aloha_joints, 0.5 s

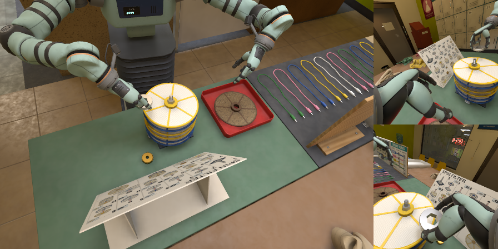R joints 78 54 -50 92 110 -68 53, 572 -70 235, -22 44 -87, 89 45 0, 33, tips 12 8 104, 13 70 106, 5 37 53. L joints 50 67 -12 98 122 -90 49, 534 259 256, -17 -47 -87, -94 34 0, 42, tips 13 -2 104, 13 -77 106, 6 -36 62. Torso joints 217. Base. Camera 1002 -94 772, -50 21 -84, 27 96 9
[0.876, 1.163, -0.214, 1.702, 2.126, -1.576, 0.856, 0.52, 0.013, -0.002, 0.104, 0.013, -0.077, 0.106, 0.006, -0.036, 0.062, 1.364, 0.945, -0.871, 1.601, 1.921, -1.192, 0.919, 0.40, 0.012, 0.008, 0.104, 0.013, 0.070, 0.106, 0.005, 0.037, 0.053, 0.217, 0.000, 0.000, 0.000]

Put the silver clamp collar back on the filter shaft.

[0.876, 1.164, -0.214, 1.704, 2.126, -1.575, 0.858, 0.52, 0.013, -0.002, 0.104, 0.013, -0.077, 0.106, 0.006, -0.037, 0.061, 1.482, 0.745, -0.922, 1.528, 1.912, -1.218, 0.951, 0.22, 0.014, 0.028, 0.102, 0.014, 0.050, 0.103, 0.005, 0.037, 0.053, 0.217, 0.000, 0.000, 0.000]
